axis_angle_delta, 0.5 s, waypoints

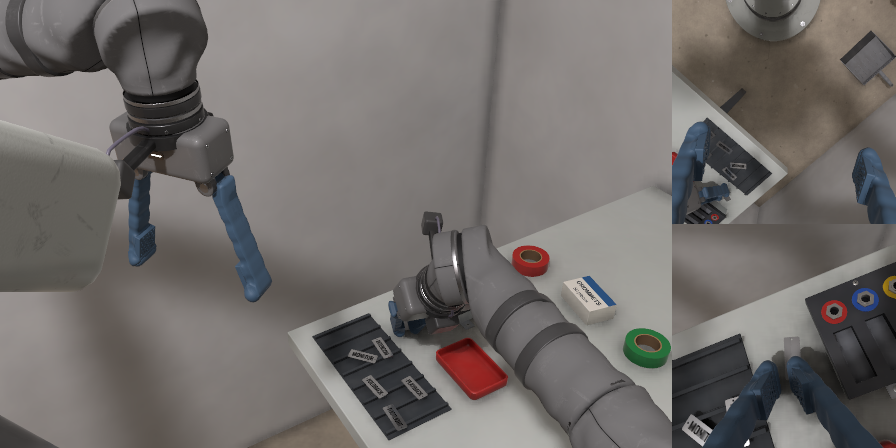R 673 57 18, 34 44 -83, 72 -69 -7, 7. L 386 155 293, 0 0 -100, -6 100 0, 124. Camera -6 -247 718, 70 43 -58, 49 -87 -5

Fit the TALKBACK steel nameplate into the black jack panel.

right position: 0.8 0.8 -0.1; rotation: -0.60 0.80 0.06 0.2; gripper: 0.9
left position: 0.0 0.0 0.0
